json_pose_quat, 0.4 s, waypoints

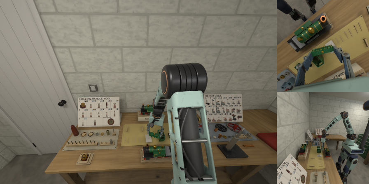R 486 -9 136, 2 0 -100, 34 94 1, 83. Base. Camera 11 132 761, 88 -3 -48, -3 -100 0
{"arm": {"position": [0.486, -0.009, 0.136], "rotation": [0.008, 0.172, 0.985, 0.003], "gripper": 0.083}, "base": [0.000, 0.000, 0.000]}

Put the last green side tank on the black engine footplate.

{"arm": {"position": [0.434, -0.025, 0.137], "rotation": [0.002, 0.002, 1.000, 0.001], "gripper": 0.072}, "base": [0.000, -0.001, 0.000]}
